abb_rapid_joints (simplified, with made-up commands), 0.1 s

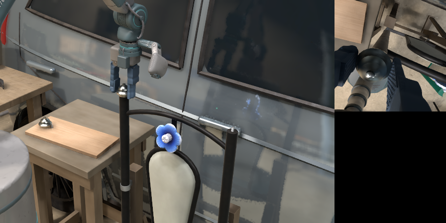R joints 33 36 102 0 43 168, 494 -297 992, -1 1 -100, -36 -93 -1, 47. Torso joints 261. Base. Camera -802 -616 1623, 88 14 -46, 17 -99 3
MoveAbsJ [32.7,36.0,101.7,0.4,43.0,168.3], v10, fine, tool0;
g_MoveTo 46.6;
Set_torso [261.3];
Set_base [0.0,0.0,0.0];

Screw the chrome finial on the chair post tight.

MoveAbsJ [32.4,36.1,101.6,-0.2,43.0,168.9], v30, fine, tool0;
g_MoveTo 60.6;
Set_base [0.0,-0.3,0.0];
